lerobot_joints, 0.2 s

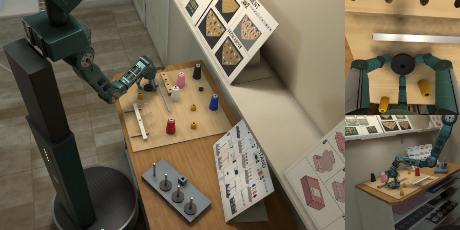R joints -9 17 86 19 -68 150, 527 103 23, 0 0 -100, -80 -60 0, 65, tips 0 -41 152, 35 20 152, -36 21 152. Torso joints 709. Base. Camera -432 -1073 1440, 48 48 -74, 74 -68 4
{"j1.pos": -8.7, "j2.pos": 17.2, "j3.pos": 86.1, "j4.pos": 19.2, "j5.pos": -68.2, "j6.pos": 150.2, "grip.pos": 44, "thumb_x.pos": 0.0, "thumb_y.pos": -40.8, "thumb_z.pos": 152.4, "index_x.pos": 35.5, "index_y.pos": 20.5, "index_z.pos": 151.9, "middle_x.pos": -35.7, "middle_y.pos": 20.6, "middle_z.pos": 152.1, "t1.pos": 708.5, "forward.pos": 0.0, "left.pos": 0.0, "turn_left.pos": 0.0}

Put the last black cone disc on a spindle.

{"j1.pos": -8.7, "j2.pos": 17.2, "j3.pos": 85.6, "j4.pos": 19.2, "j5.pos": -67.9, "j6.pos": 150.1, "grip.pos": 39, "thumb_x.pos": 0.0, "thumb_y.pos": -35.3, "thumb_z.pos": 152.5, "index_x.pos": 31.0, "index_y.pos": 18.0, "index_z.pos": 151.9, "middle_x.pos": -31.2, "middle_y.pos": 18.1, "middle_z.pos": 152.1, "t1.pos": 708.1, "forward.pos": -0.1, "left.pos": 0.0, "turn_left.pos": 0.0}
